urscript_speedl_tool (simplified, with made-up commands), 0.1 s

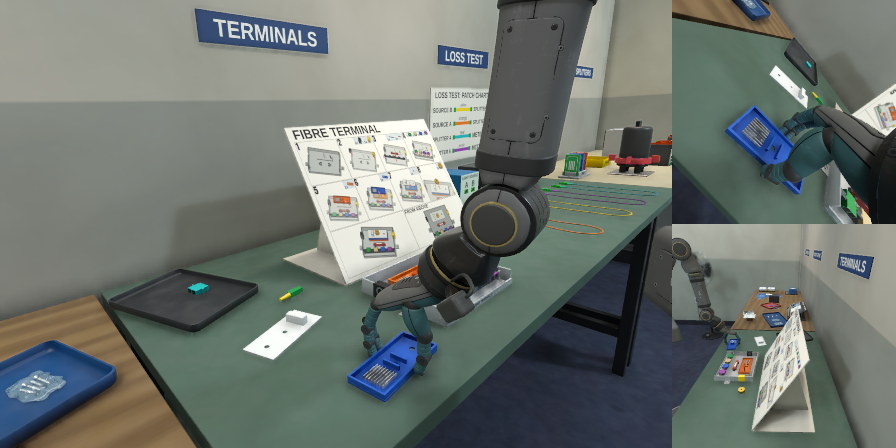R 61 280 399, -1 100 1, -75 -1 66, 49, tips 13 10 104, 20 71 106, 5 71 106. Base. Camera 292, -1 27 96, 100 5 0

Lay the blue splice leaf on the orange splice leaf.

speedl(in_tool([0.000, 0.001, -0.089, 0.00, 0.00, 0.00]), a=5)
rq_move(155)
set_thumb([0.000, 0.012, -0.010])
set_index([0.005, -0.015, 0.000])
set_middle([0.000, 0.000, 0.000])
set_base([0.000, 0.000, 0.00])
